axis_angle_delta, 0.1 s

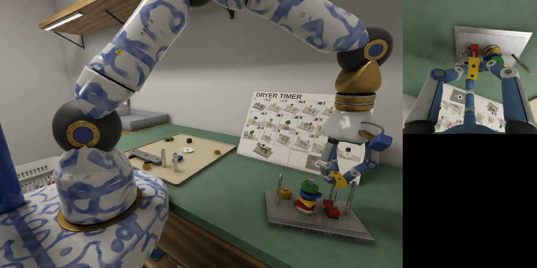R 381 -410 118, 11 -5 -99, 11 99 -3, 26, tips 0 -12 146, 23 13 146, -21 12 146. Base. Camera -96 -367 320, 79 55 -29, 57 -82 0

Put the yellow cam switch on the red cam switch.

position: -0.1 0.0 -0.5; rotation: 0.82 0.55 0.18 0.8; gripper: 1.1; thumb: 0.0 0.2 -0.1; index: -0.5 -0.2 -0.2; middle: 0.2 0.0 -0.1
base: 0.0 0.0 0.0
